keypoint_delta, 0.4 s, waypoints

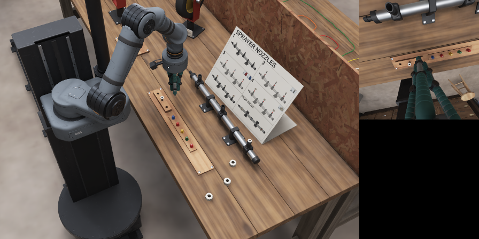R -17 1309 1242, 0 100 0, 86 0 -52, 14. Base. Camera 1426, 0 77 64, 100 0 0

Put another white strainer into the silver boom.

R577460570503499496496499501 B500500500
